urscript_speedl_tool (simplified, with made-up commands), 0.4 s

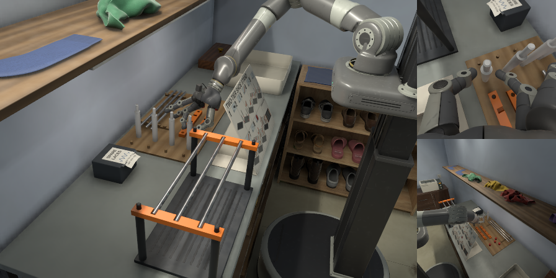R -32 715 1185, -48 72 -51, -73 0 69, 40, tips 0 -33 176, 30 124 157, 0 30 178, -30 125 157. Base. Camera 820, 3 54 84, 100 -5 0

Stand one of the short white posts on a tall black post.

speedl(in_tool([0.001, -0.001, 0.002, 0.00, 0.00, 0.00]), a=5)
rq_move(197)
set_thumb([0.000, 0.008, 0.001])
set_index([0.000, 0.000, 0.000])
set_middle([0.000, -0.011, 0.000])
set_ring([0.000, 0.000, 0.000])
set_base([0.000, 0.000, 0.000])
